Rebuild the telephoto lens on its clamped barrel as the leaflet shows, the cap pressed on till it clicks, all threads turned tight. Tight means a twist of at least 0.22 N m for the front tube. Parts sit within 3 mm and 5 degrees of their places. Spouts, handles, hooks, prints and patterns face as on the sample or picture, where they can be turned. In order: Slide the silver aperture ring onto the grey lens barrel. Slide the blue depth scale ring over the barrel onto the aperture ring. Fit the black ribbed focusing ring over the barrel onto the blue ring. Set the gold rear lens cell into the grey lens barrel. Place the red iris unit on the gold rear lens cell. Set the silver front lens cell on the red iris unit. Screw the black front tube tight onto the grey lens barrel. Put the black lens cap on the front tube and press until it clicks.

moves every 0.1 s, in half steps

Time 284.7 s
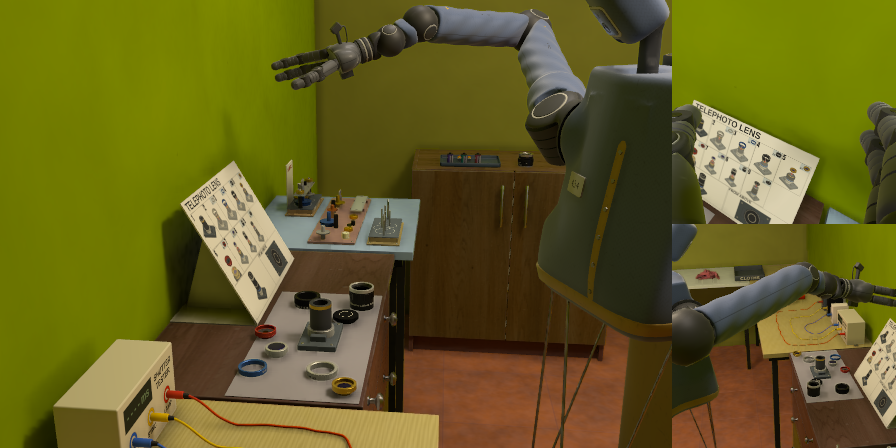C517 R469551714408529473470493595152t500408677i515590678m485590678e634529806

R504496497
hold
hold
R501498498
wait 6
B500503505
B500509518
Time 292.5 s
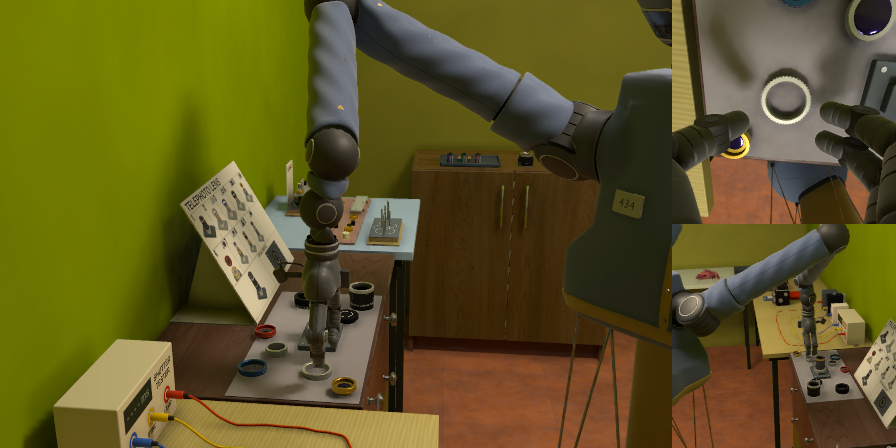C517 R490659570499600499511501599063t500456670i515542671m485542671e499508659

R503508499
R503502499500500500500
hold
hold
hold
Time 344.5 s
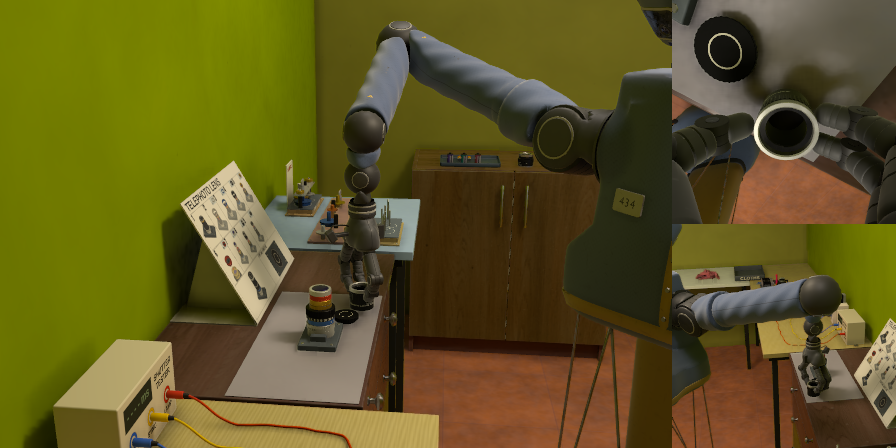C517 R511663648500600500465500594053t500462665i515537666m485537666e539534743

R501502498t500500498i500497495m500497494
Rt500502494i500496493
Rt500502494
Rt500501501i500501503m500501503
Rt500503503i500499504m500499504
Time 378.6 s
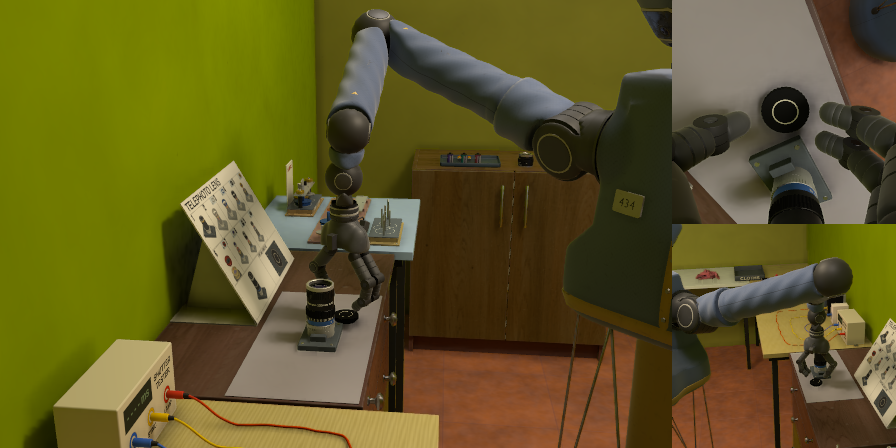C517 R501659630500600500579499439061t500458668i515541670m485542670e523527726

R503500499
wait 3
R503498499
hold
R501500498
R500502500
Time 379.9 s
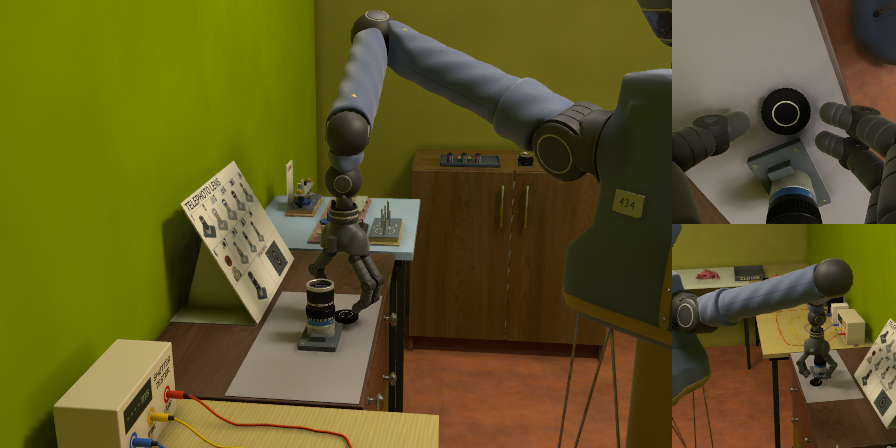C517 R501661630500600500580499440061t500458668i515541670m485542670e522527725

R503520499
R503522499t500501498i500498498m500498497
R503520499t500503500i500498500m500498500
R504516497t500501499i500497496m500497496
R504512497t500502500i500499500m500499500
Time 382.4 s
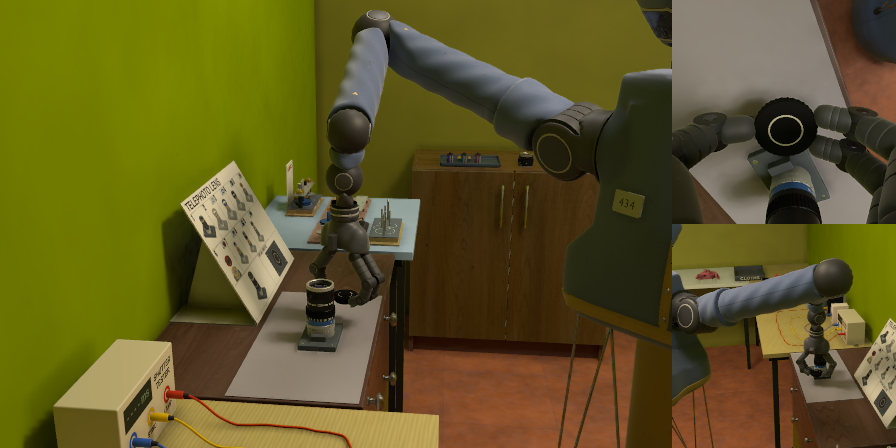C517 R501657629499600499580500440046t500465661i515534661m485534662e524526726

R485404466
R478412454
R472434439
R467458431
R469480431
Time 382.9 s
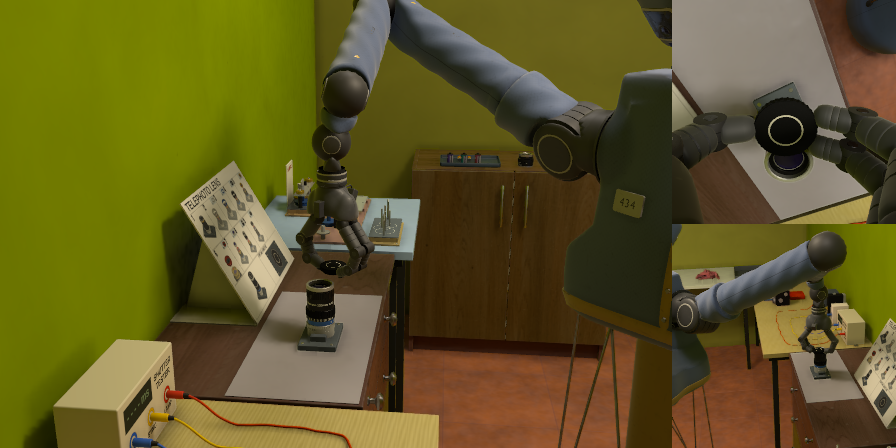C517 R494638617500600500580500440046t500465660i515534661m485534662e523508712

R473494442
R482500460
R490500475
R497498488
R502500496
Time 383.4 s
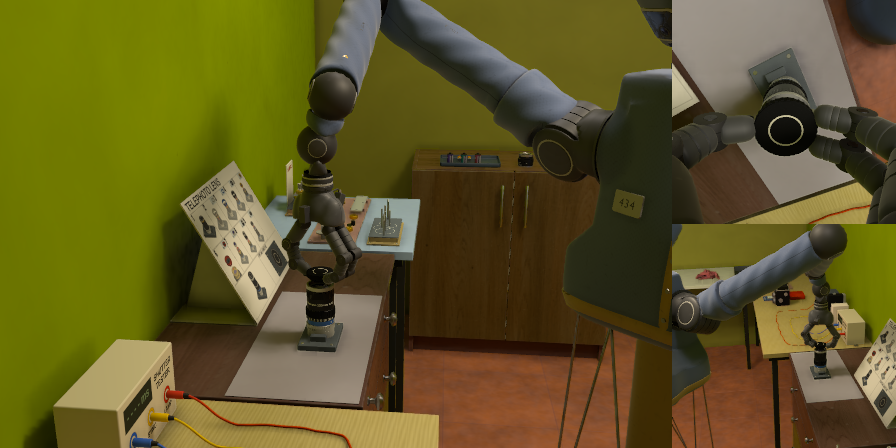C517 R488638607500600499580500440046t500465660i515534661m485534662e519503701

hold
hold
Rt500504498m500497498
hold
hold
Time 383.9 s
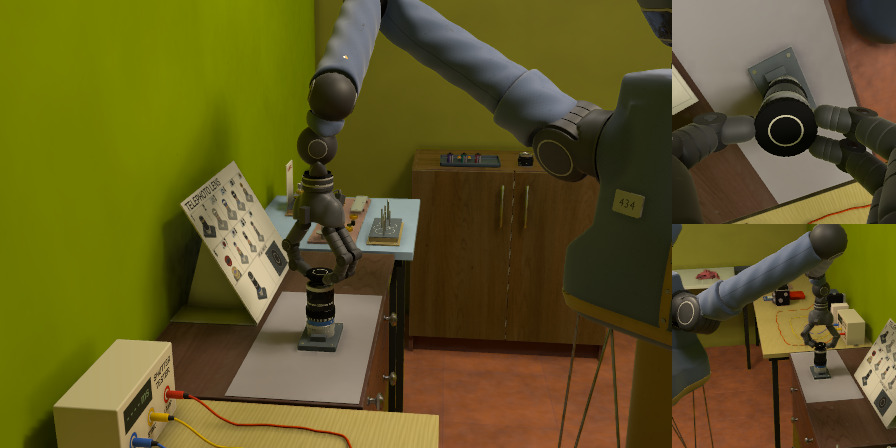C517 R488638607500600499580500440046t500465660i515534661m485533661e518503701

hold
hold
Rt500504498i500496499
hold
hold
R503500499499500497500
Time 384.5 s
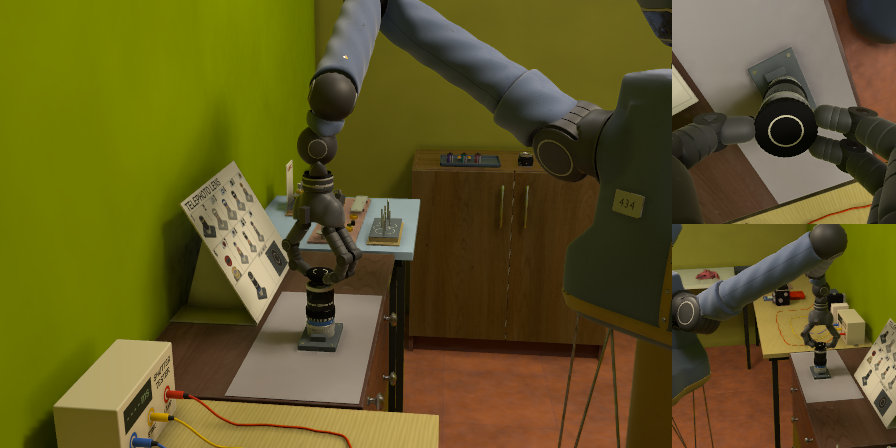C517 R488638607500600499580500440046t500465659i515534661m485534661e519503701

R503504499
R503506499499500497500
R503506499
R503506499
R503506499
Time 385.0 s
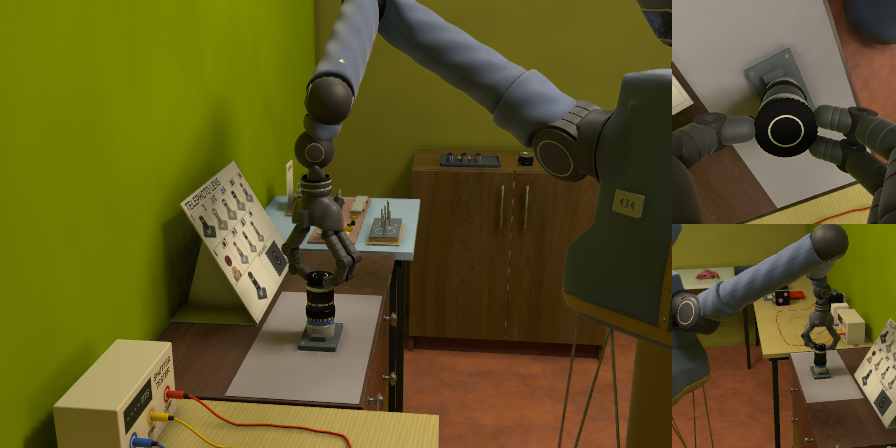C517 R488640607502600498580498440046t500465659i515534661m485534661e517505701

R503506499
R503506499
hold
hold
hold
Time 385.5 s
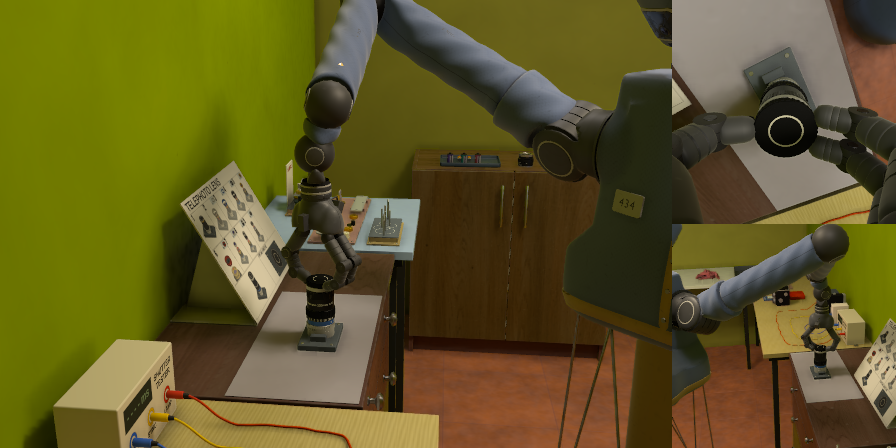C517 R488642607502600498580498440046t500465659i515534661m485533661e517505701

hold
Rt500502499i500498499m500499499
R504496502t500501500i500499500m500499500
R504494502t500499502i500502503m500501500
R503492499t500497505i500503505m500503502
R503486499501498503500t500497507i500504507m500504505
R504480502503500504500t500498504i500502504
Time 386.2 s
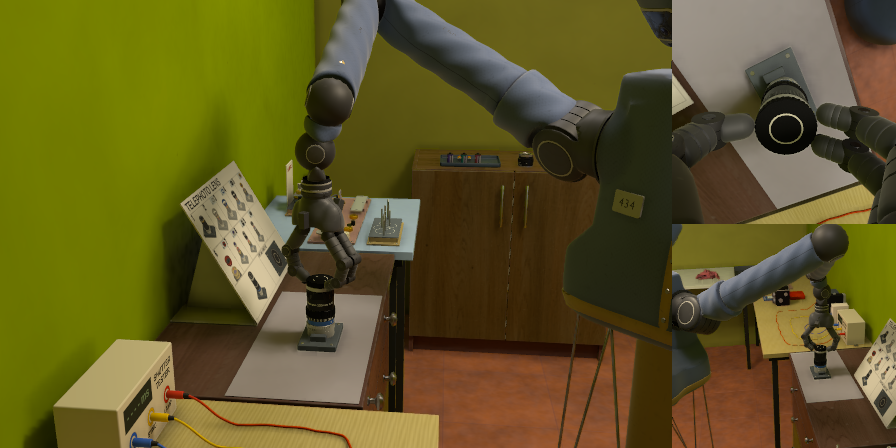C517 R488640607501600499580499441054t500461665i515538667m485538664e517505701

R504474502503500504500t500500501i500501502m500503505
R503472499t500502497i500496493m500495495
R503478499t500506493m500495494
R502486501t500509493i500493494m500492494
R502494501t500508496i500489498m500490499
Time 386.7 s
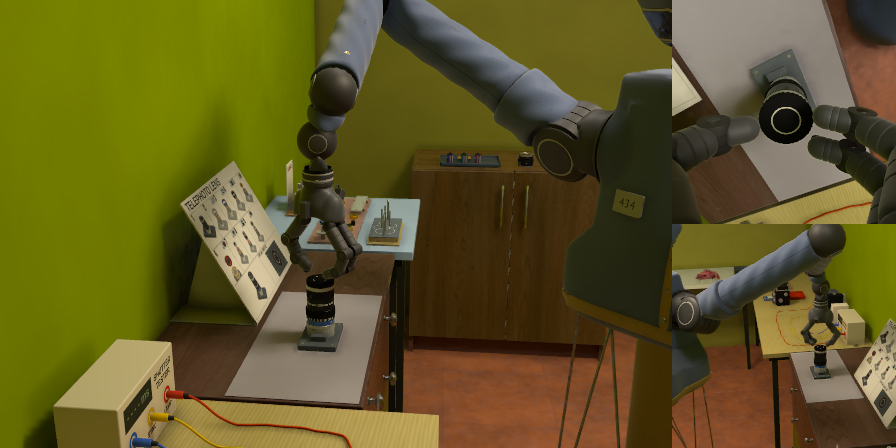C517 R488635607500600500580500440041t500469659i515532661m485532660e520502701

R503500499i500489500m500488500
Rt500503500i500488500m500488500
R503500499t500503500i500495500m500494500
R503500499t500505500i500494500m500495500
R503502499t500502500i500499500m500499500
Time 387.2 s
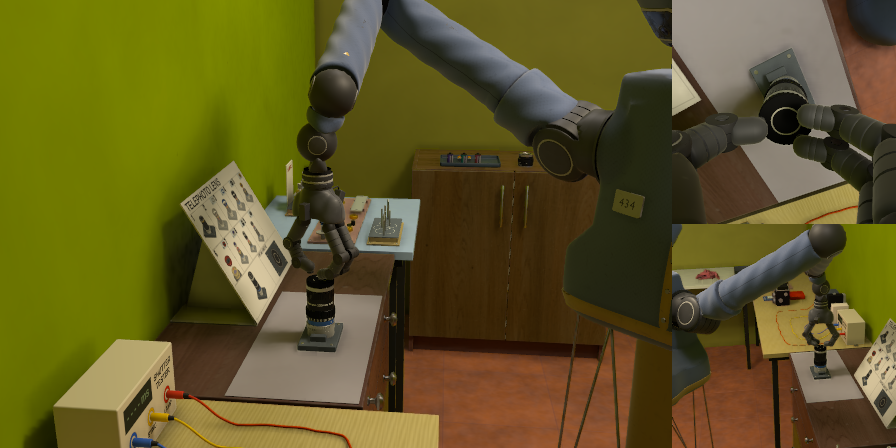C517 R488636607500600500580500440021t500475659i515519661m485519660e519502701

Rt500503498i500495498m500496498
R502500501t500502500i500497500m500498500
R504500502t500505500i500498500
R504502500
Rt500503499i500497499m500497499
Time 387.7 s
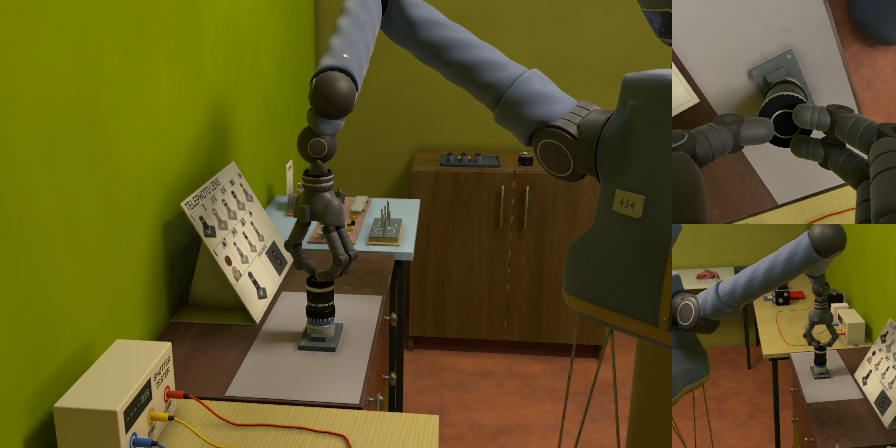C517 R489637607500600500580500440014t500480658i515517660m485517660e519503701

R503500499t500508496i500493496m500493496
R500500500t500501499i500499499m500499499
R500502500t500500501i500503501m500503501
R502504501
R503508499t500499502
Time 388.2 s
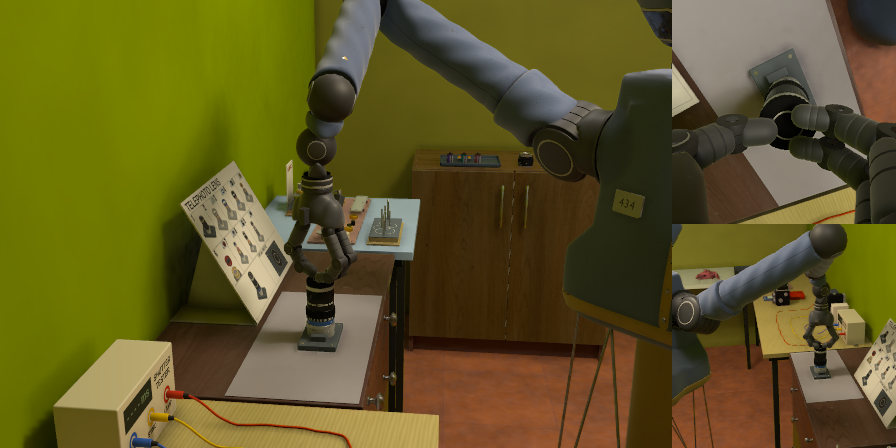C517 R488639608500600500580500440010t500483658i515516659m485516659e518503701

R504510500
R503516499
R503522499i500502502m500502502
R504524500t500499502
R504528500t500499502
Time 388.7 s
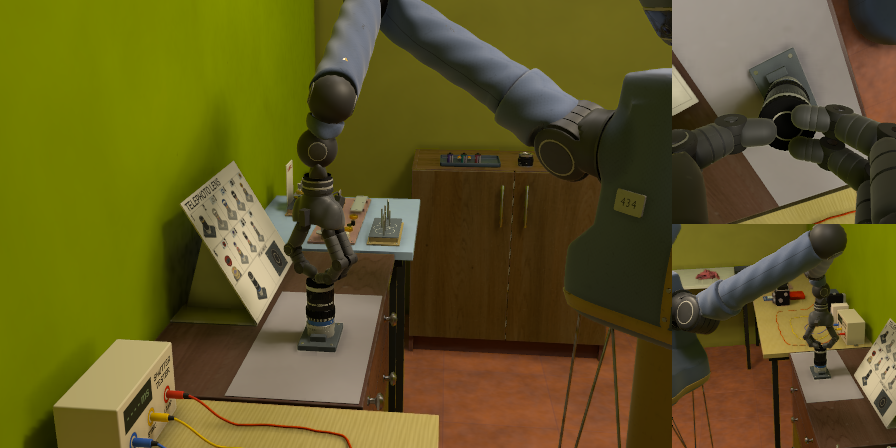C517 R488639607499600500580500440011t500482657i515515658m485515658e518503700

R504532502t500502500i500500501m500500501
R504534502t500505500i500498501m500498501
R504536502t500508498i500496500m500496500
R502534501t500510498i500494500m500494500
hold
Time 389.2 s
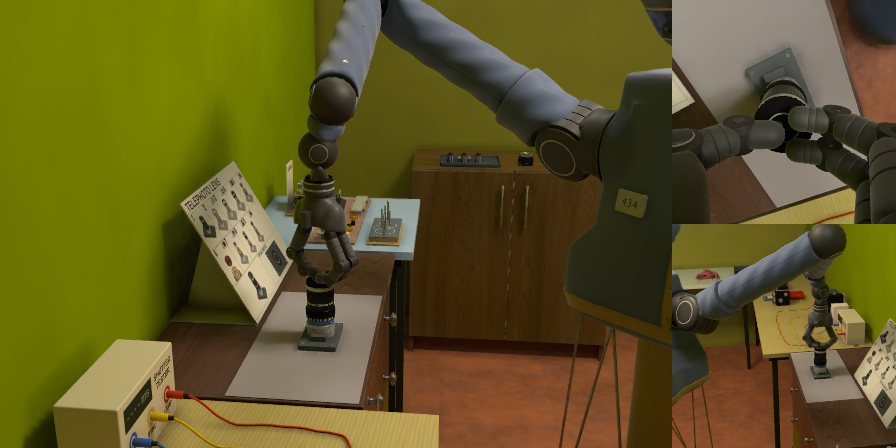C517 R489640607500600499581500441000t500490652i515512654m485512654e517504700

Rt500502501i500497502m500497502
Rt500499503i500499504m500499504
R497526505t500495505i500501505m500501505
R497518505t500494505i500503505m500503505
R498506504t500493506i500503506m500503506
R500498504t500493505i500504505m500504505
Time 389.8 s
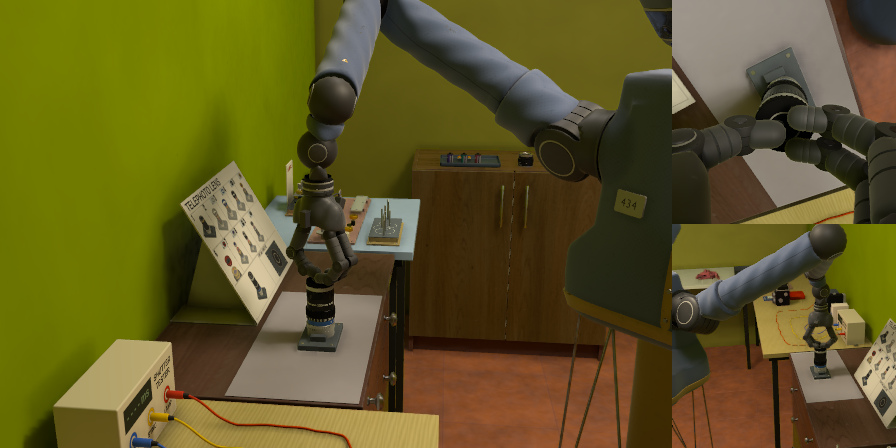C517 R488640607500600499580500441001t500489655i515513656m485513656e518504700

R501490503t500494504i500503504m500503504
R504486502t500495503i500503503m500503503
R504482500t500495502i500504502m500504502
R505482498t500486502i500513501m500513501
R505488498t500481502i500518500m500518500
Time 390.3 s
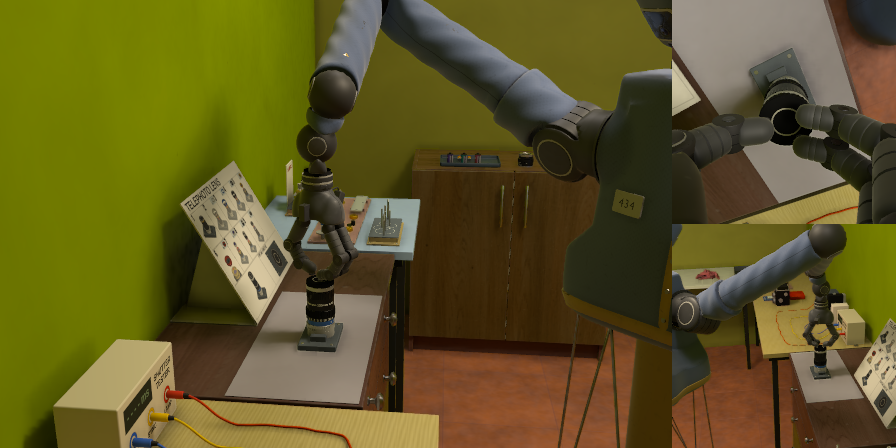C517 R488637607500600500580500440024t500476659i515522660m485522660e519502701

R504494500
R502496501t500501499i500499500m500499500
R502494501t500498499i500503500m500503500
R503494499t500495502i500507506m500507506
R503494499t500490508i500511508m500511508
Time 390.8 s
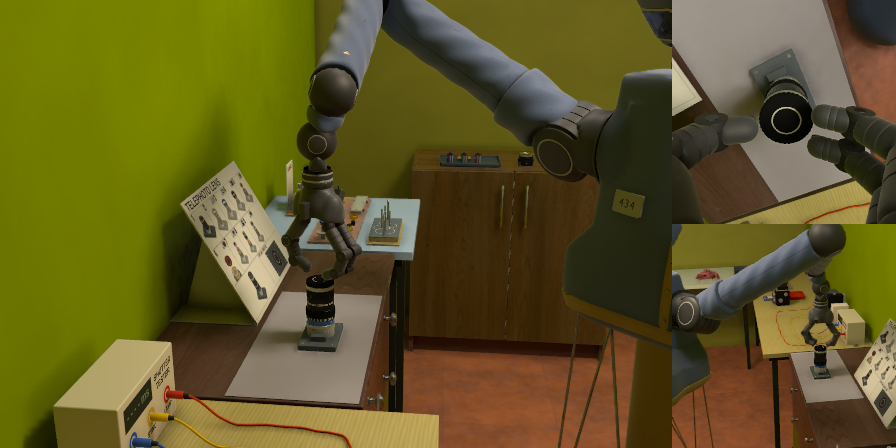C517 R488636607500600500580500440048t500464661i515535663m485535663e520502701

R503494499t500493507i500507506m500507506
R503496499
R504500500t500498501
Rt500499500
Rt500500499
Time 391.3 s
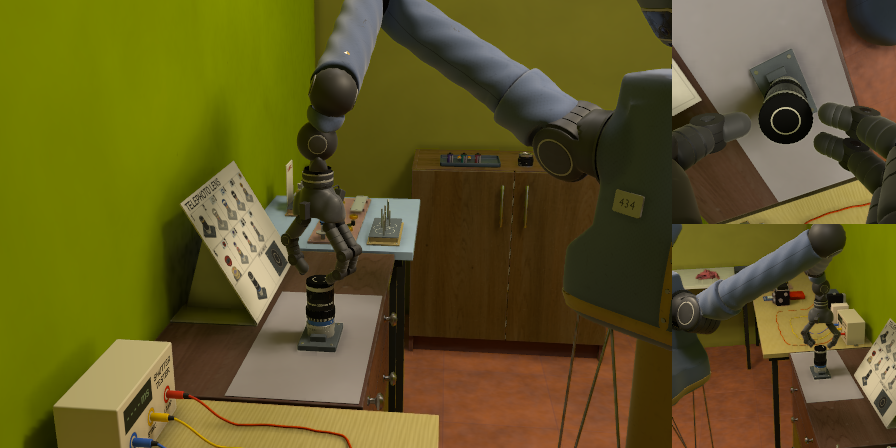C517 R489636607500600500580500440059t500458667i515540667m485540667e520502701

hold
hold
R503504499
R503510499i500499499
R503514499e488520505
R503516499t500502497i500498497m500498497
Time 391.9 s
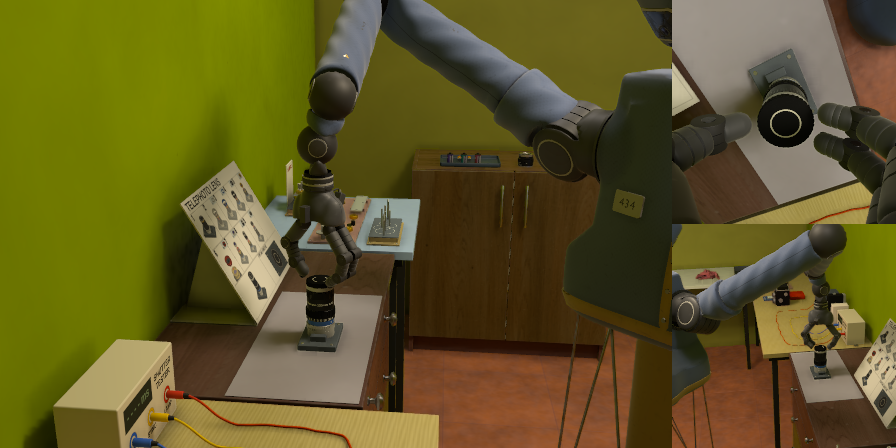C517 R489638607500600500580500440058t500459666i515539667m485540667e518503701

R502514501t500503499i500498500m500498499
R503510499t500501498i500498496m500497495
R503508499t500502499i500499500m500499500
R503508499t500501500i500499499m500499500
Rt500502496i500498496m500498496
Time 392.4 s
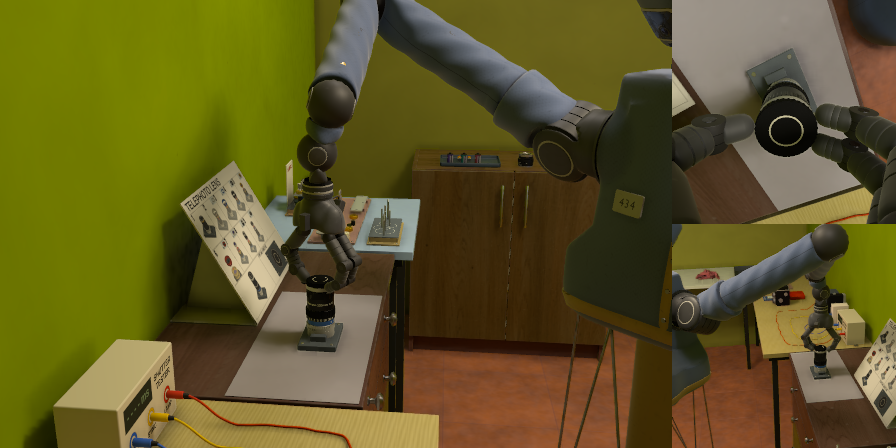C517 R488642607500600500580500440052t500462663i515536664m485537665e517505700

R503502499t500501499i500500499m500499499
Rt500501501i500499500m500499500
Rm500499501
R503494499t500501500i500498499m500498499
R503492499
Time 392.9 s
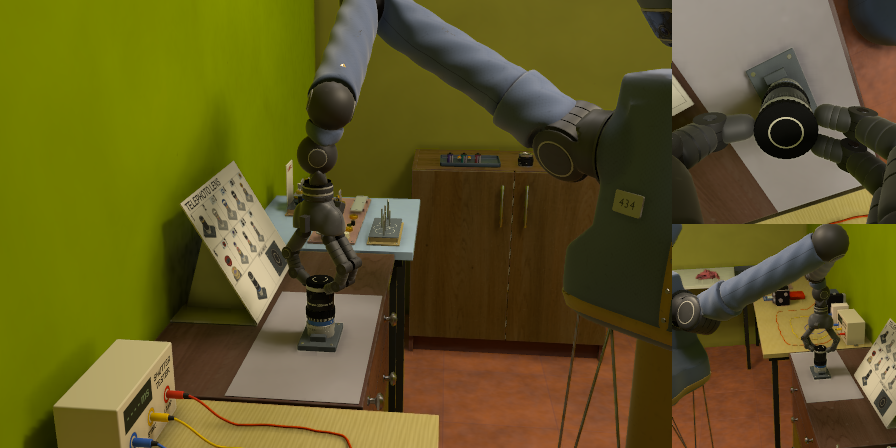C517 R488642607500600500580500440049t500464663i515535663m485535663e517505700

R503492499t500501498m500498498
R502492501
Ri500499499
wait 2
Rm500499500
R503494499i500500501m500500501
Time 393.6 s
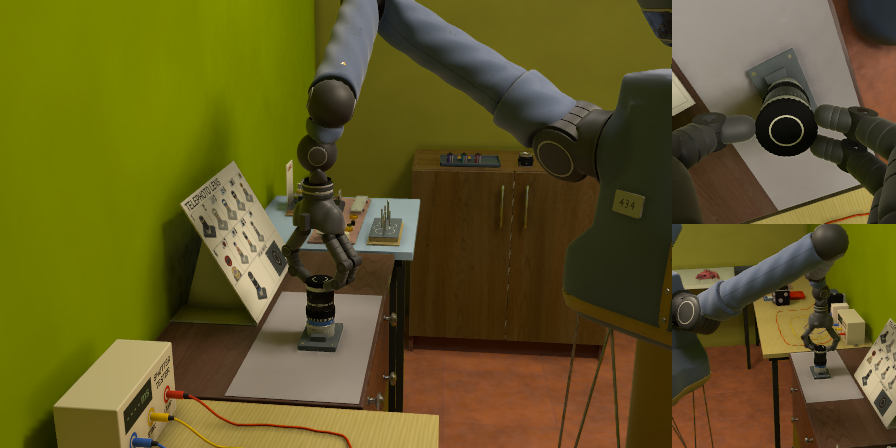C517 R488641607500600500580500440048t500464661i515535662m485535662e517505700

R503492499t500499502i500502503m500502503
R504490502t500497505i500503505m500503505
R504488502t500496507i500504507m500504507
R503484499t500496504i500503504m500503504
R503476499t500492510i500505509m500505509
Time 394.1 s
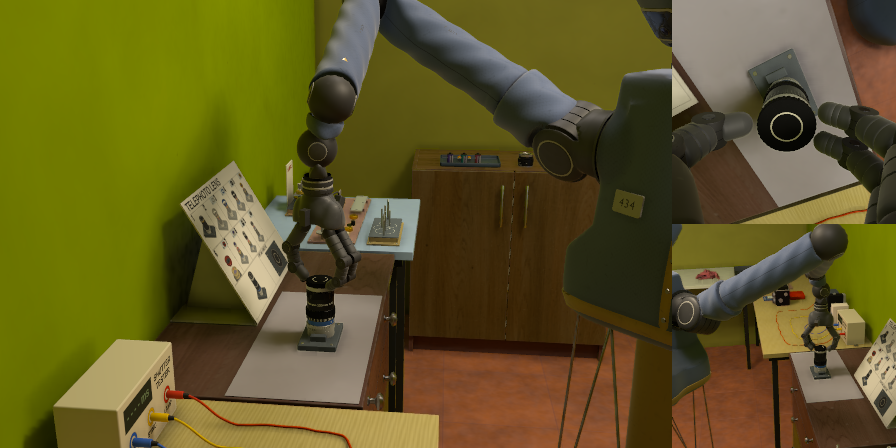C517 R488639607500600500580500440059t500459668i515540669m485540670e518504701

R503466499t500490508i500506507m500506507
R504454500498500504500i500508506m500508506
R504444500498500508500i500506503m500506503
R506440501496500518500
R506442501493500528500t500498501i500502501
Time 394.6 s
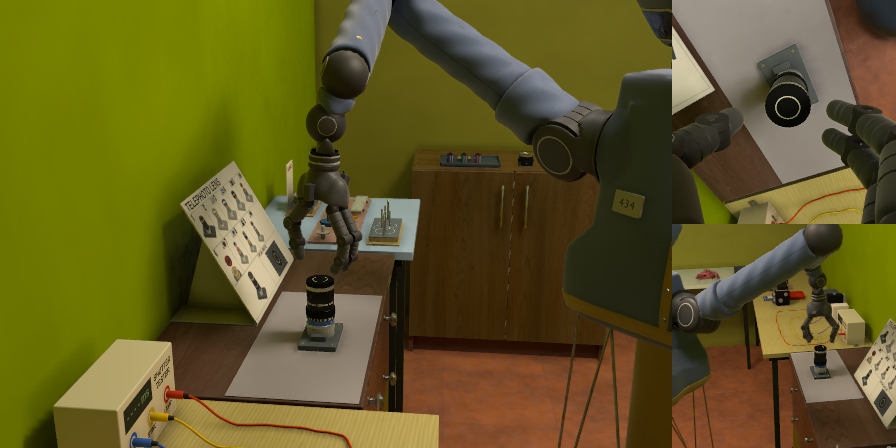C517 R489626607490600497580506440078t500450676i515550678m485550678e524500705

R506448501493500532500
R506454501493500532500
R504466500493500528500
R504478500494500522500
R504488500497500512500
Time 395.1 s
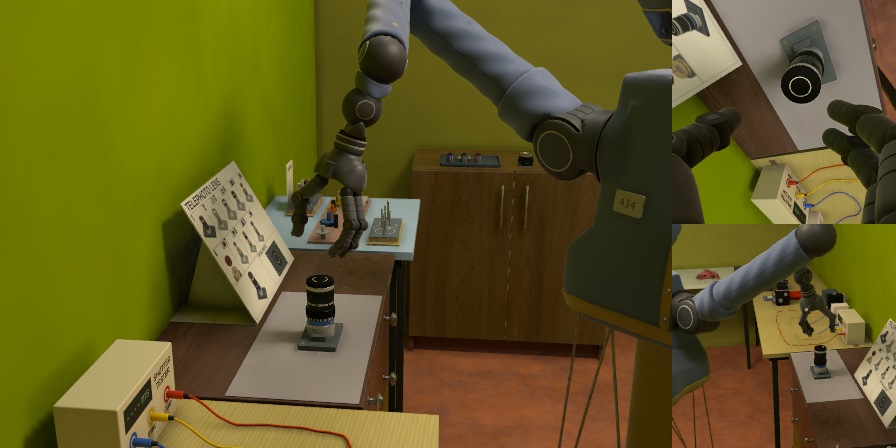C517 R489617607467594492577522440080t500448677i515550678m485550678e532498713

hold
hold
hold
hold
hold
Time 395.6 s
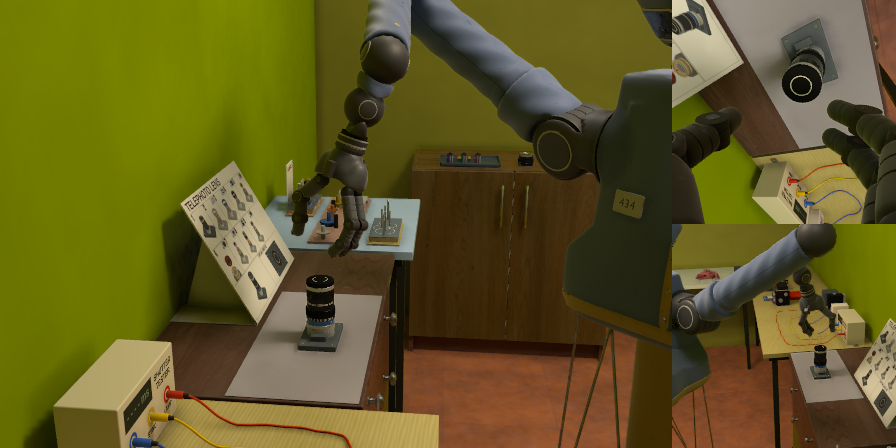C517 R489617607467594492576522439080t500448677i515550678m485550678e532498714

hold
hold
hold
hold
hold
